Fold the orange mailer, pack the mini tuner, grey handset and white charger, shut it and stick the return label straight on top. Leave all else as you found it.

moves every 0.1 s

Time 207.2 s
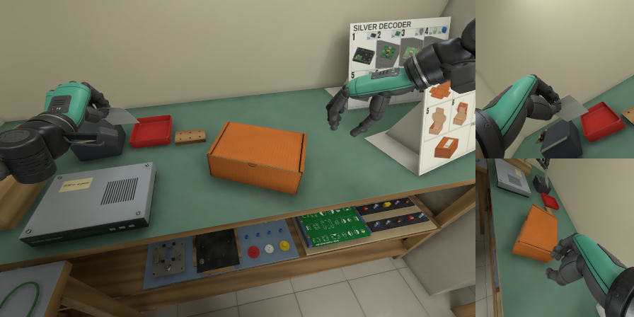C544 R556565342492600504415491551026t515526624i521567625m504568625r487568622l473570609e619526255 L422559359490568573509574433000t515459624i521448625m504447625r488450621l472451609e373530244 E507534

L564494508494508500500
L565496504497508500500e515522544
L566499500499508499500
L566499498500509500500
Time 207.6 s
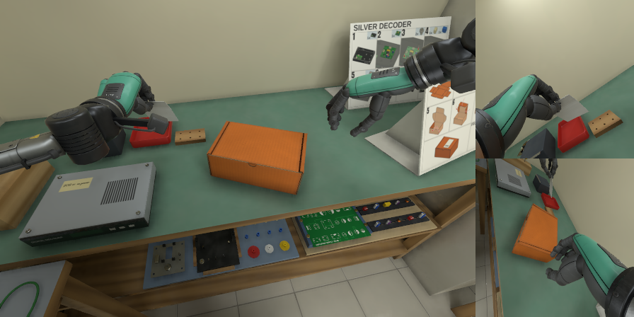C544 R556564342492600504415491551026t515526624i521567625m504568625r487568622l473570609e619526255 L448557361498571570502570429000t515459624i521448625m504447625r488450621l472451609e378539262 E507534

L565500497500509500500
L564500496501508500500
L561501494502508499500e531517535
L556502491503508499500e529514529
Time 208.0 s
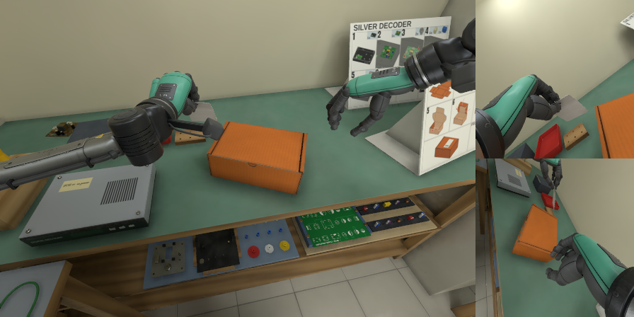C544 R556564342492600504415491551026t515526624i521567625m504568625r487568622l473570609e619526255 L475558360507571570493570429000t515459624i521448625m504447625r488450621l472451609e390548278 E507534

L551502488505507498500e528514523
L548504484507506498500e528518519
L546504484508506498500e528518517
L545505484508507498500e528517515
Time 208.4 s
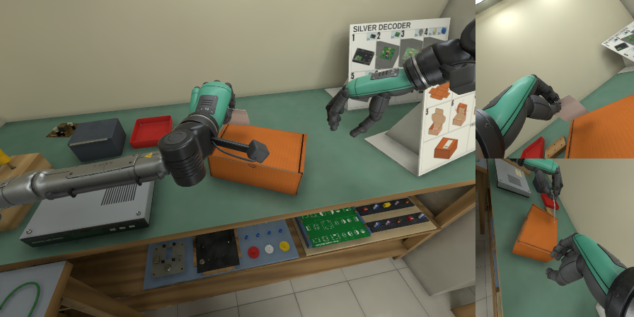C544 R556565342492600504415491551026t515526624i521567625m504568625r487568622l473570609e619526255 L495559355515564575488577437000t515459624i521448625m504447625r488450621l472451609e402555287 E507534

L546505484507507498500e530517514
L546504484507506498500e532515513
L536503487506505499500
L519501493
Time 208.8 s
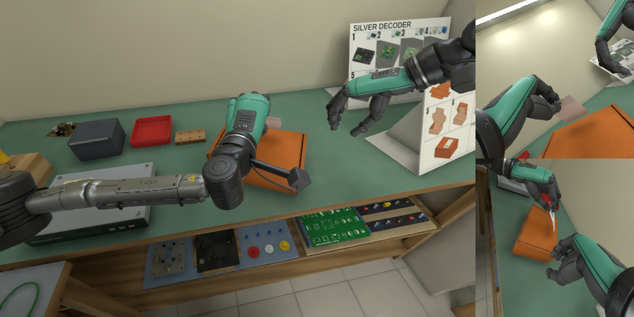C544 R556565342492600504415491551026t515526624i521567625m504568625r487568622l473570609e619526255 L513560349522557579485582446000t515459624i521448625m504447625r488450621l472451609e413560292 E507534

hold
hold
hold
hold
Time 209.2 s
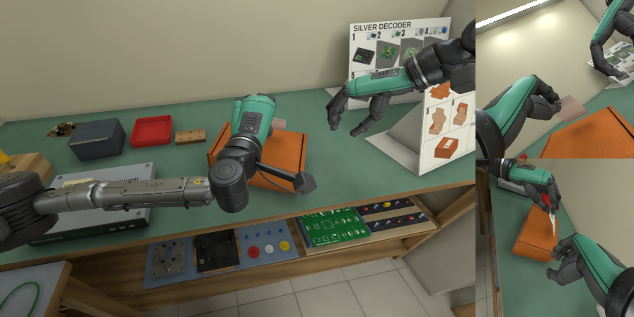C544 R556565342492600504415491551026t515526624i521567625m504568625r487568622l473570609e619526255 L515561348523556580484583446000t515459624i521448625m504447625r488450621l472451609e414561292 E507534

hold
L500506506500499499500
L500512512
L500515510500499499500
L500512504
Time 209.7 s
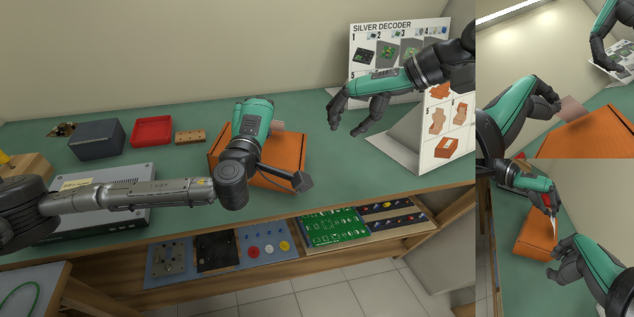C544 R556565342492600504415491551026t515526624i521567625m504568625r487568622l473570609e619526255 L515564351523556580486583446000t515459624i521448625m504447625r488450621l472451609e415562291 E507534

L499512497
R497500501 L498513492
R479504511498498500500e487495521 L497515490
R459509523495496499500 L497516490
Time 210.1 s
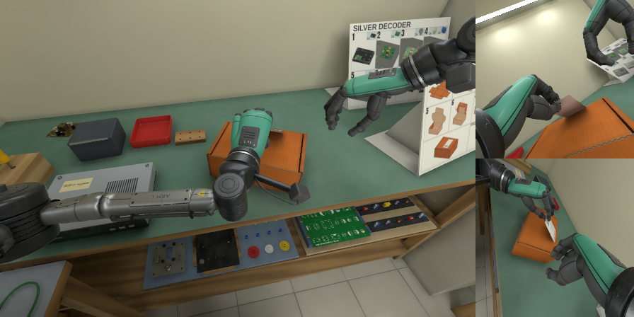C544 R554565344492600503414491551026t515526624i521567625m504568625r487568622l473570609e617525258 L514570349523556580486583446000t515459624i521448625m504447625r488450621l472451609e414565290 E507534

R447512530493495499500 L496516491e497504496
R447513531493495499500 L496517492
R450514527495496500500 L498517493t501490496i499509496
R453516522497497500500e458506534 L499516494
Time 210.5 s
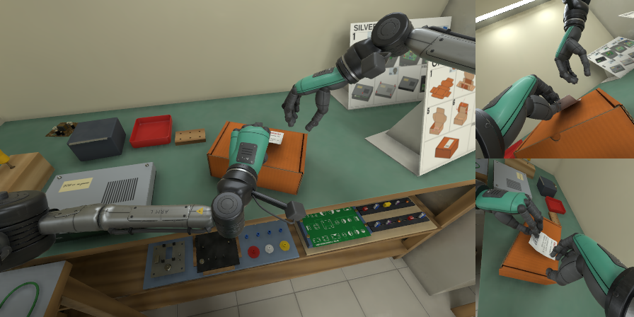C544 R536570354493600494411497546026t515526624i521567625m504568625r487568622l473570609e601526277 L513576346523556580486583446000t515459624i521448625m504447625r488450621l472451609e413567287 E507534

R458520518e464506525 L499510496
R464523514500500500500e471507518
R478523507
R492520502
